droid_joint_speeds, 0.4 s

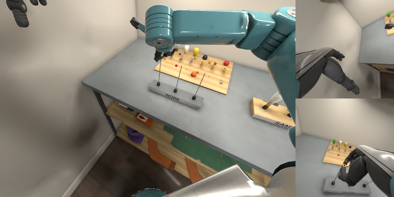R joints 104 39 -91 111 53 -109 140, 564 -228 1029, 37 9 -93, 35 -94 5, 2, tips 18 33 107, 19 57 108, 6 44 67. L joints 120 19 -63 93 71 -115 58, 500 92 1245, 3 14 -99, -100 6 -2, 96, tips 15 12 123, 21 -106 124, 4 -106 125. Torso joints 270. Base. Head -19 50. Camera 155 -25 1320, 60 -21 -77, -33 -95 0

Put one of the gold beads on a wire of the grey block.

[-0.04, -0.01, -0.02, -0.03, -0.04, 0.04, 0.00, 1.00, 0.000, 0.000, 0.000, 0.000, 0.000, 0.000, 0.000, 0.000, 0.000, 0.00, 0.00, 0.00, 0.00, 0.00, 0.00, 0.00, 0.00, 0.000, 0.000, 0.000, 0.000, 0.000, 0.000, 0.000, 0.000, 0.000, 0.000, 0.000, 0.000, 0.000, 0.00, 0.00]
